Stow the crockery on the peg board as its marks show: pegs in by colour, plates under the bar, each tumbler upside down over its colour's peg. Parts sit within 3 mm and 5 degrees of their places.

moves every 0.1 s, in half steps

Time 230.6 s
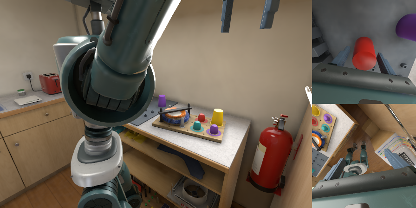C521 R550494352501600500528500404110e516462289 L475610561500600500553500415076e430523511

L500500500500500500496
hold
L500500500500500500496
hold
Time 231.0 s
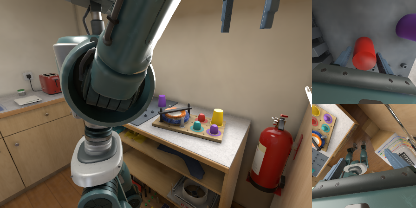C521 R550494352501600500528500404110e516462289 L475610561500600500553500415068e430523511

L500500500500500500496
hold
L500500500500500500496
hold
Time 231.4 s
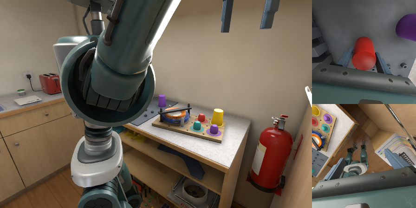C521 R550494352501600500528500404110e516462289 L475610561500600500553500415059e430523511

L500500500500500500496
hold
L500500500500500500496
hold
L500494500
L500484500
L500468500
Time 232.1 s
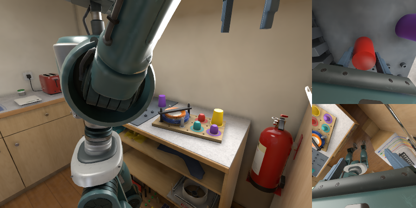C521 R550494352501600500528500404110e516462289 L475609561500600500553500415058e429522511

L500448500
L500430500
L501418499
L509418492
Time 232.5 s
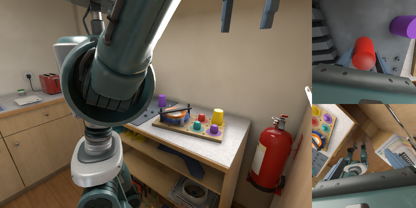C521 R550494352501600500528500404110e516462289 L475595561500600500553500415058e425518510

L519428482500502500500
L539448465
L558466450500504500500
L572480436500506500500
